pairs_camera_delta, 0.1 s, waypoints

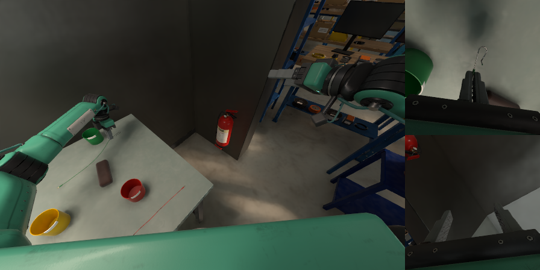R 239 -170 406, -46 -39 80, -85 -7 -52, 77. L -525 10 766, -9 80 59, 86 36 -36, 3. Base. Camera 1513, 0 -66 -75

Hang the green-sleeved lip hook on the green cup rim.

R: position x=-50 y=-14 z=-1 rotation rx=-12.1 ry=+0.0 rz=+4.2 grip=-47 | L: position x=+0 y=-66 z=-75 rotation rx=+7.4 ry=+11.6 rz=-3.4 grip=+1 | base forward=+0 left=+0 turn_left=+0.0
